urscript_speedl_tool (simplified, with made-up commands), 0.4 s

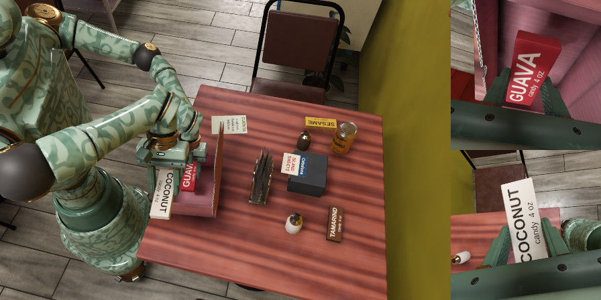R -144 730 374, -4 87 -49, -100 0 9, 45. L -116 1000 568, -4 94 -34, 99 1 -10, 45. Base. Camera 1910, 0 83 55, 100 0 0

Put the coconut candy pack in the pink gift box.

right: speedl(in_tool([0.000, 0.000, 0.000, 0.00, 0.00, 0.00]), a=5)
right: rq_move(158)
left: speedl(in_tool([0.022, 0.016, 0.115, 0.00, 0.00, 0.00]), a=5)
left: rq_move(158)
set_base([0.000, 0.000, 0.000])
